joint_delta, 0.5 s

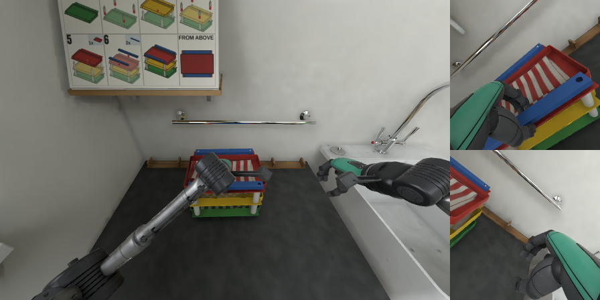R joints -14 60 19 139 43 -70 36, 425 -308 227, 15 0 -99, 99 0 15, 35, tips 15 22 124, 24 71 125, 7 72 126, -10 41 66, -21 39 60. L joints 35 13 -48 120 0 -102 49, 450 1 196, 8 -1 -100, -100 1 -8, 20, tips 15 -28 124, 23 -62 125, 6 -62 125, -10 -43 56, -22 -42 51. Torso joints 270. Base. Head 0 33. Camera 132 0 595, 78 0 -62, 0 -100 0

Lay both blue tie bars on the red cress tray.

R500500500500500500500499t500500500m500500500r500500500l500500500 L497503500499499505501485t502485496i498511496m500503499r500500500l500500500 B500500500
